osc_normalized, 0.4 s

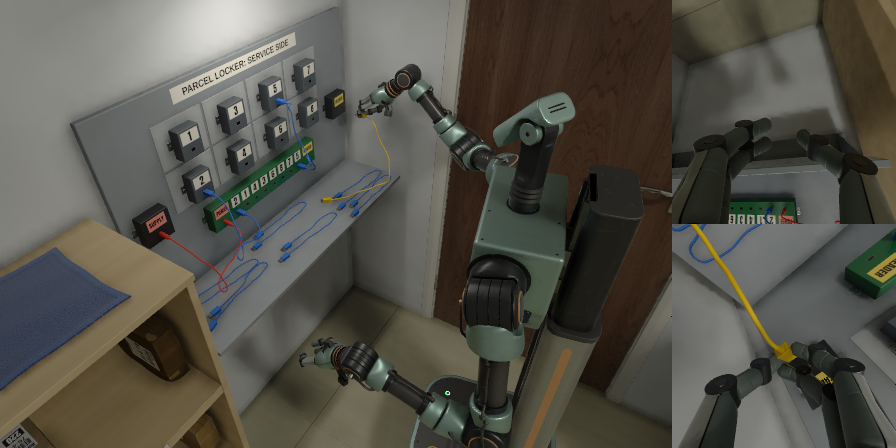R 633 -601 1085, 71 -12 -69, 54 72 43, 1, tips 0 -10 145, 12 15 147, -12 0 142. L 507 212 758, 74 -31 -59, 47 87 14, 26, tips 0 22 145, 12 -22 147, -12 -21 146. Base. Camera 88 908 1849, 32 -71 -62, -93 -38 -5

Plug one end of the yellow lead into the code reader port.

[0.183, -0.001, 0.023, 0.002, 0.013, 0.001, 1.00, 0.000, 0.019, -0.012, 0.000, -0.014, -0.014, 0.000, -0.014, -0.011, 0.000, -0.001, 0.001, 0.000, 0.000, 0.000, 0.58, 0.000, 0.000, 0.000, 0.000, 0.000, 0.000, 0.000, 0.000, 0.000, 0.000, 0.000, 0.000]
